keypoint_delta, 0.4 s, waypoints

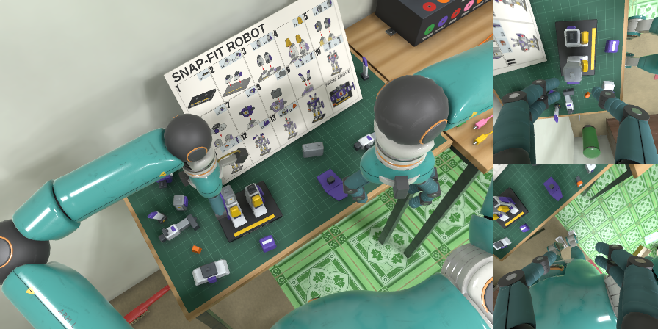R 144 606 260, 8 100 3, 100 -8 -4, 59, tips 0 -39 145, 12 37 146, -12 37 147. L -154 757 340, -1 100 3, 34 3 -94, 48, tips 0 33 145, 12 -32 146, -12 -31 146. Base. Camera 898, -11 88 47, 99 12 0

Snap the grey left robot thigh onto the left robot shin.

R499500499496500501505500501t500500500i500500500m500500500 L416528504482501492515501508t500500500i500501500m500499500 B500500500
